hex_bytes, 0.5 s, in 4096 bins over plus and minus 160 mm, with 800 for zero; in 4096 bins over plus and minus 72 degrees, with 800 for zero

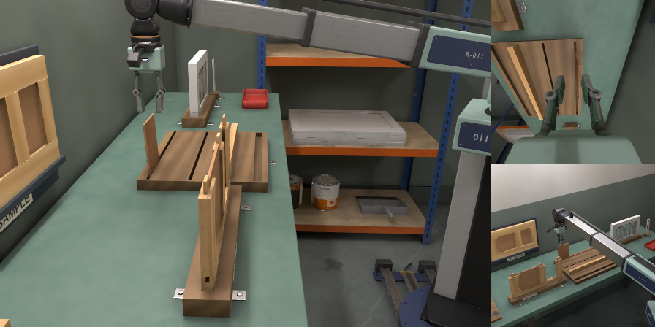R -220 274 1030, -1 100 -1, -100 0 4, 30. Base. Camera 441, 0 38 93, 100 0 0

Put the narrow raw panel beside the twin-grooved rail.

7DE815806803806800AFF800800800
